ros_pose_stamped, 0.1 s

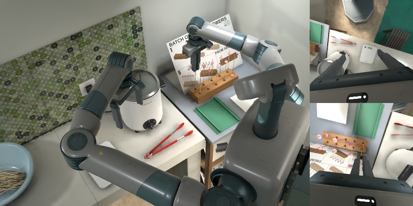R 579 -584 201, 1 -1 -100, 36 93 0, 11. L 576 -37 411, 0 0 -100, 0 100 0, 128. Base. Camera -92 690 1518, 41 -54 -74, -85 -53 -8
right_pose: {position: {x: 0.5795, y: -0.5840, z: 0.2013}, orientation: {x: 0.184, y: 0.983, z: -0.003, w: 0.004}}
right_gripper: {position: 0.0105}
left_pose: {position: {x: 0.5763, y: -0.0369, z: 0.4113}, orientation: {x: 0.000, y: -1.000, z: -0.001, w: 0.001}}
left_gripper: {position: 0.1280}
base: {forward: 0.0000, left: 0.0000, turn_left: 0.000}

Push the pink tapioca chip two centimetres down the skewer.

right_pose: {position: {x: 0.5782, y: -0.5837, z: 0.1895}, orientation: {x: 0.183, y: 0.983, z: -0.002, w: 0.001}}
left_pose: {position: {x: 0.5770, y: -0.0377, z: 0.4108}, orientation: {x: 0.000, y: -1.000, z: -0.001, w: 0.001}}
